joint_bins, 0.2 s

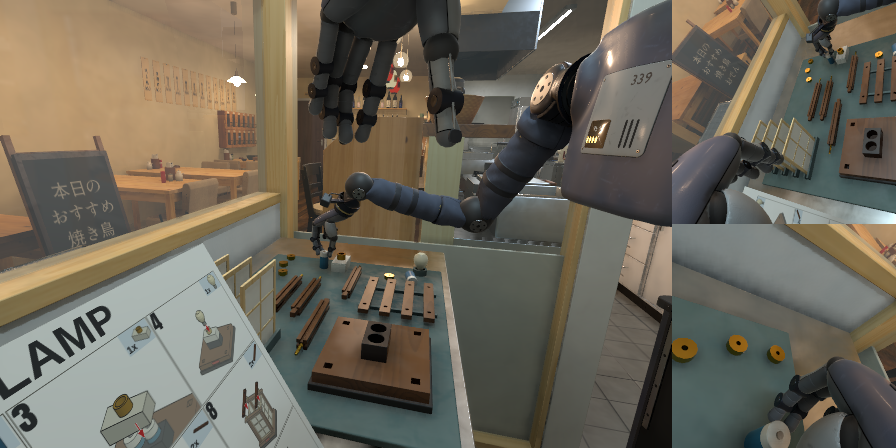R joints 15 29 -4 93 5 -79 44, 556 -422 62, 0 0 -100, 77 -64 0, 20, tips 15 28 124, 24 63 126, 6 63 125, -10 41 66, -22 40 59. L joints 62 59 -31 116 98 -90 -9, 451 230 387, 0 0 -100, -50 87 0, 96, tips 15 12 123, 21 -106 124, 4 -106 125, -13 -107 122, -28 -104 102. Torso joints 764. Base. Camera 482 520 380, 4 -97 -24, -100 -5 2

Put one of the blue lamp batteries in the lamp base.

128 128 128 128 128 128 128 15 128 129 127 127 129 128 128 129 127 128 128 128 128 128 128 128 128 128 128 128 128 128 255 128 128 128 128 128 128 128 128 128 128 128 128 128 128 128 128 128 128 128
